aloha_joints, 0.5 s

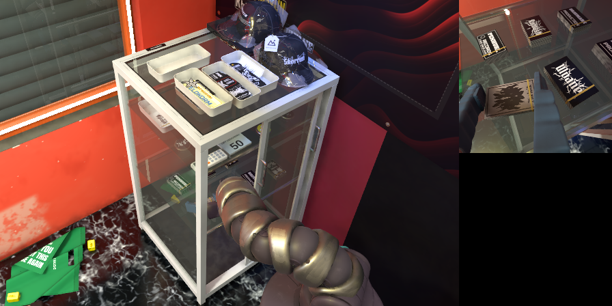R joints -117 36 25 15 164 12 18, 220 696 24, 27 74 -62, 95 -29 7, 98. Torso joints 113. Camera -498 -210 1417, 47 54 -70, 78 -62 5
[-2.045, 0.629, 0.437, 0.267, 2.864, 0.214, 0.315, 0.84, 0.113]

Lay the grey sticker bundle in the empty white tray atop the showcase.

[-2.075, 0.598, 0.490, 0.289, 2.812, 0.221, 0.256, 0.76, 0.113]
